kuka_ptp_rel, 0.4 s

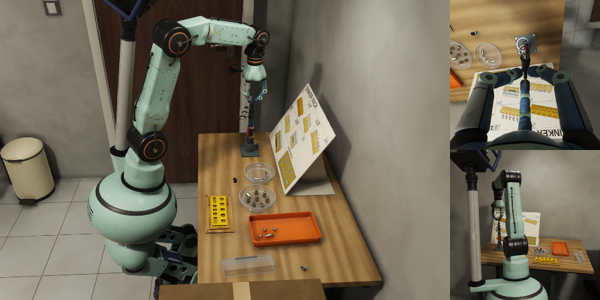R joints -12 2 93 -3 76 -20, 409 82 256, -3 -1 -100, 84 53 -3, 13, tips 0 -13 145, 14 5 145, -14 8 145. Torso joints 161. Base. Camera -214 -1216 987, 30 77 -56, 93 -36 0

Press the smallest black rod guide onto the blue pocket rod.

PTP_REL {A1 1.17, A2 -2.77, A3 -6.49, A4 0.40, A5 9.01, A6 4.47}
GRIP(19.1)
SET_thumb({thumb_x 0.0, thumb_y -2.7, thumb_z 1.0})
SET_index({index_x 1.1, index_y 2.5, index_z 1.1})
SET_middle({middle_x -1.4, middle_y 1.1, middle_z 1.1})
